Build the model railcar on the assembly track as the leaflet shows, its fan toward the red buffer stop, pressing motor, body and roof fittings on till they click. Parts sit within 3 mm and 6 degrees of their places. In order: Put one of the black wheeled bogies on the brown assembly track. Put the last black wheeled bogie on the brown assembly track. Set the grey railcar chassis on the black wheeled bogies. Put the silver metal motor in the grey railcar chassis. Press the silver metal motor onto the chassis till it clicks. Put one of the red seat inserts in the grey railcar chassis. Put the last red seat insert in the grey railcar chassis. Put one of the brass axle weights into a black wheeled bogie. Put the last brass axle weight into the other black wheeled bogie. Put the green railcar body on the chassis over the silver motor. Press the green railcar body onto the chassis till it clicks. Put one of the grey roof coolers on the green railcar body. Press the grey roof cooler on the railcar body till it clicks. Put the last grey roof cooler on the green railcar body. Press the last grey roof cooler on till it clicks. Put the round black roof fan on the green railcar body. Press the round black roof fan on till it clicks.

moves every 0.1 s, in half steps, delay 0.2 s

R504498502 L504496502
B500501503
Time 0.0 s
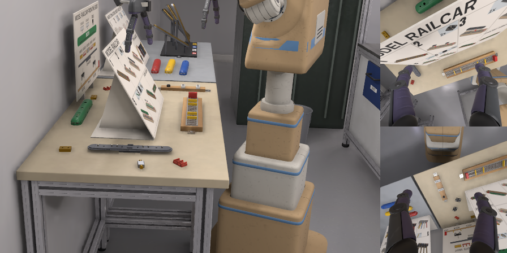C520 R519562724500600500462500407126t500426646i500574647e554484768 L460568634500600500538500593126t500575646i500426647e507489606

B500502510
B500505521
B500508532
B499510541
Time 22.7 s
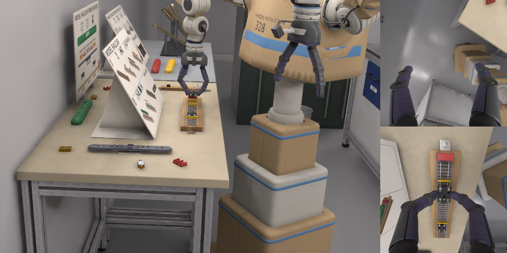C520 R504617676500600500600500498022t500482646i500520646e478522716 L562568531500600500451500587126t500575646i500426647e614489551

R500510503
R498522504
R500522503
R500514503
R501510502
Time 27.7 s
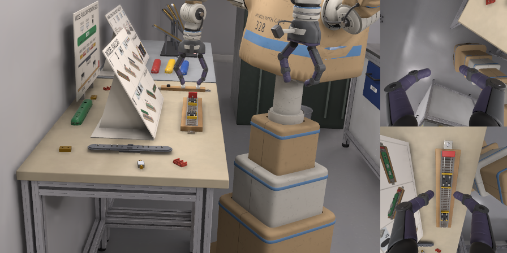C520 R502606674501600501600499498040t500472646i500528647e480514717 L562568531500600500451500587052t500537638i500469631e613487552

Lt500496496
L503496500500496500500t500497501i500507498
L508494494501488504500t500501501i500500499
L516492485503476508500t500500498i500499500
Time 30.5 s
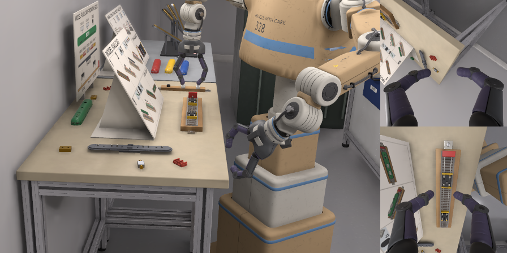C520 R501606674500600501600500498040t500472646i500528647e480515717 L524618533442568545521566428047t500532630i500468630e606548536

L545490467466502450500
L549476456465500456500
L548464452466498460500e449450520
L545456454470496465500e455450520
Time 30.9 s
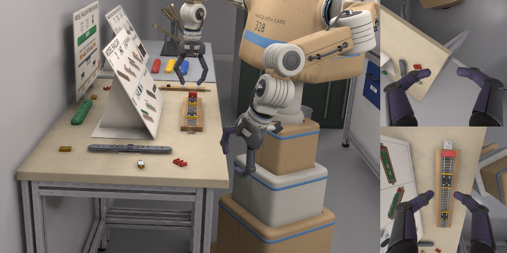C520 R502606674500600501600500498040t500472646i500528647e480514717 L527620529471591530542540418047t500532630i500468630e592537539

L539456459473496473500e465460520
L534462468478496479500e472468520
L525470477485498484500e476482514
L515480490491500492500
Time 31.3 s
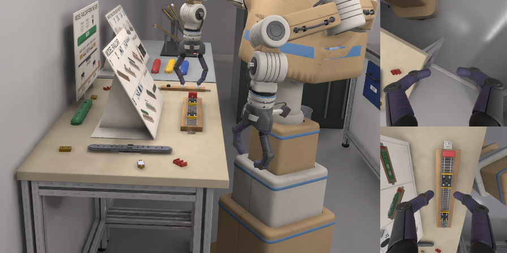C520 R501606674500600501600500498040t500472646i500528647e480515717 L536612518493599508550510414047t500532630i500468630e585527542

L507490499496500495500
hold
hold
hold
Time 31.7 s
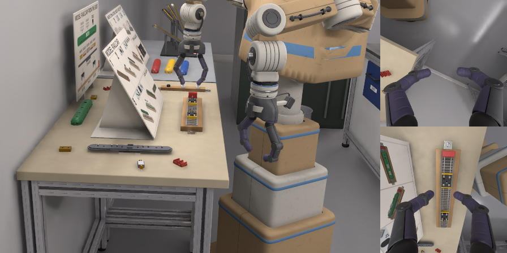C520 R502606674501600501600500498040t500472646i500528647e480514717 L540608513500600500552500414047t500532630i500468630e583523544

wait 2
L505496506
L505494509
L505494509
hold
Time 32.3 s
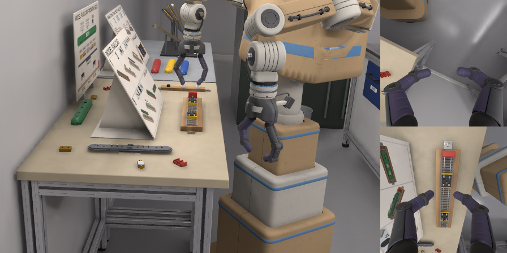C520 R501606674500600500600500498040t500472646i500528647e480514717 L540608514500600500552500414047t500532630i500468630e583523544

hold
L502496503
L508496507
L521492514
L532490521
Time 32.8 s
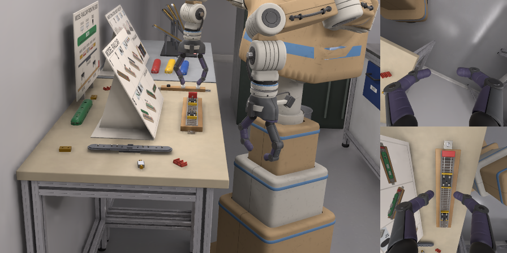C520 R501606674500600501600500498040t500472646i500528647e480514717 L540608514500600500552500414047t500532630i500468630e584523543

L532490521
L525492516
L513494510501500502500
hold
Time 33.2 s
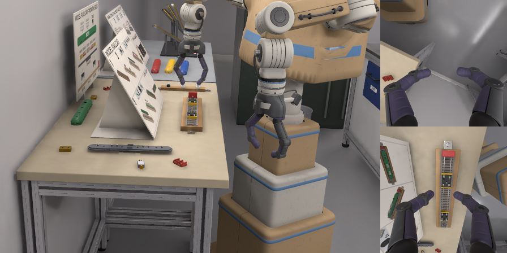C520 R502606674501600500600500498040t500472646i500528647e480514717 L545606517500600500552500414047t500532630i500468630e592521540

hold
hold
hold
hold
L501496502
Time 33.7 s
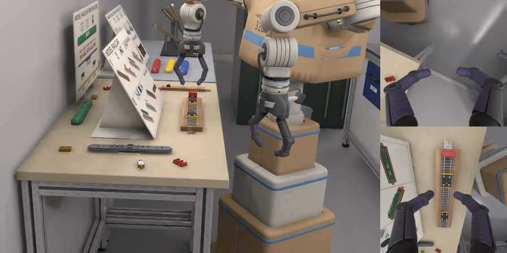C520 R501606674501600501600499498040t500472646i500528647e480514717 L546606518499600500552501414047t500532630i500468630e594521539

hold
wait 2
B500500498
B501498489
B503495476
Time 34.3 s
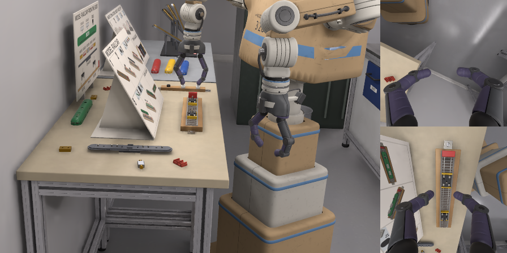C520 R501606674500600501600500498040t500472646i500528647e480514717 L546606517499600500552501414047t500532630i500468630e594521539

B505493462
B506490449
B507488438
B507486430
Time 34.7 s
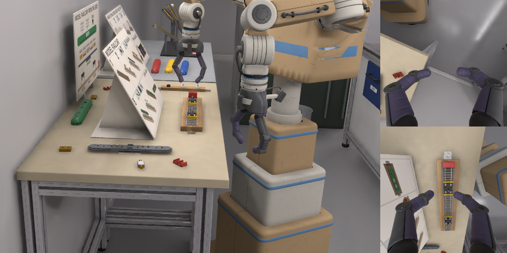C520 R500606682500600500599500490040t500472646i500528647e481515725 L531606523499600501544501410047t500532630i500468630e583521540

B508485426
B508485423
B508485424
B507486430
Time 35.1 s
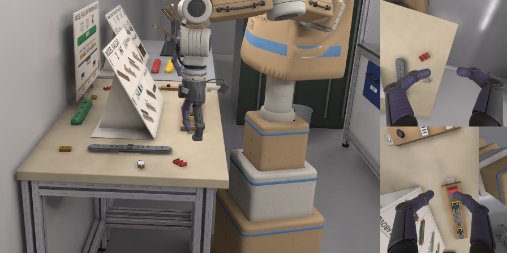C520 R498606704501600500595500470040t500472646i500528647e488515748 L497606541500600501525501403047t500532630i500468630e553521547

B507488437
B506490448
B505492461
B503495475
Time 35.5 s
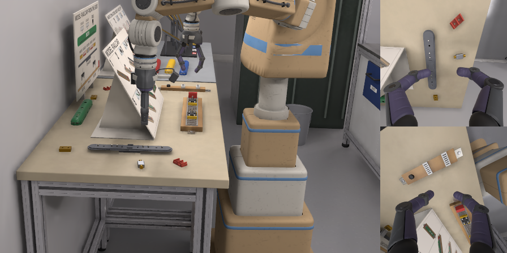C520 R501606724501600500587499451040t500472646i500528647e501514771 L468606566500600501505501400047t500532630i500468630e523521561

B501498489
hold
hold
hold
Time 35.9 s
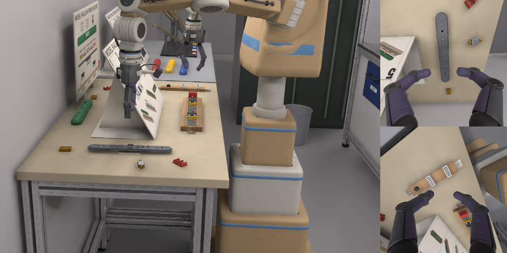C520 R503606731501600500584499446040t500472646i500528647e507514779 L460606574500600500499500400047t500532630i500468630e512521568

hold
hold
hold
hold
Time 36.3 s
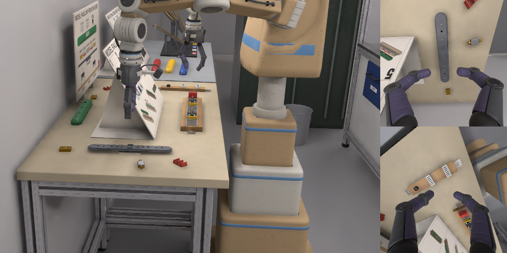C520 R503606731501600500584499446040t500472646i500528647e507514779 L460606574500600501499501400047t500532630i500468630e512521568

L502510493
L500526484
L496540482
L490550490
L485558507
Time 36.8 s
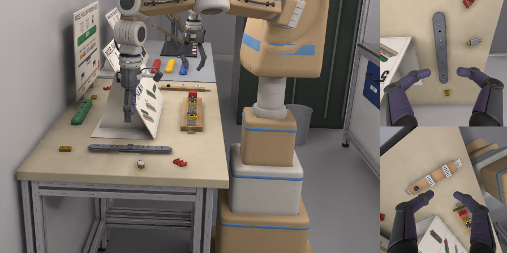C520 R503606731501600500584500446040t500472646i500528647e507514779 L460609572500600501499501400047t500532630i500468630e511523568

L486556521498498501500
L490540526
L497524522
L502508512
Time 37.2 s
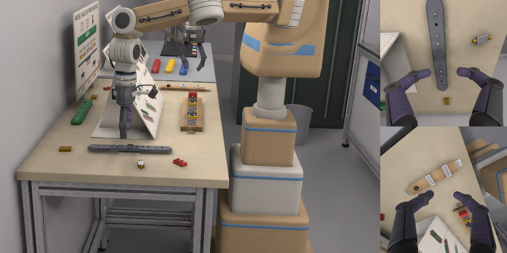C520 R503606730501600500584500446040t500472646i500528647e507514779 L457621572500600501500501400047t500532630i500468630e507530572

hold
hold
hold
hold
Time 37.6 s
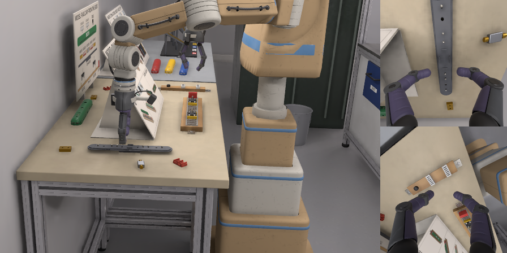C520 R503606730501600500584500446040t500472646i500528647e507514779 L456625575500600500500500400047t500532630i500468630e506533573

L502496503
hold
L502496503
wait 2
L507508499499498498500
L513520497
L512526498500498500500
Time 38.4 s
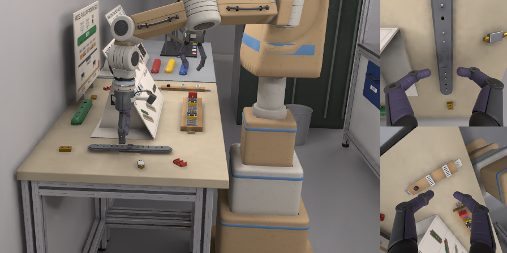C520 R503606731501600500584500446040t500472646i500528647e507514779 L456625575500600500500500400047t500532630i500468630e506533574

L507526499
L504520502
L502514503498500501500
L502506503
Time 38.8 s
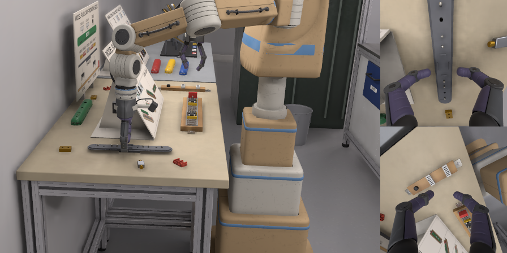C520 R503606730501600500584500446040t500472646i500528647e507514779 L457631574501600500502500400047t500532630i500468630e506536574

hold
hold
hold
Lt500496500i500505500
hold
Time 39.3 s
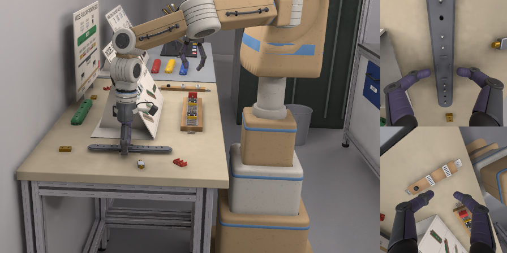C520 R503606730501600500584500446040t500472646i500528647e507514779 L457633574500600500502500400047t500532630i500468630e506537574

Li500505500
Lt500494500i500505500
Li500505500
Li500505500
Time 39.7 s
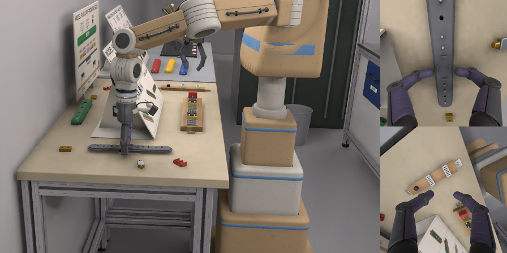C520 R503606731501600500584500446040t500472646i500528647e507514779 L457633574500600500502500400039t500529630i500473630e506537574

Lt500502500i500505500
Lt500500499i500502499
Lt500498498i500505497
Lt500494497i500507496
Lt500495498
Lt500494499i500508498
Lt500497500i500504500
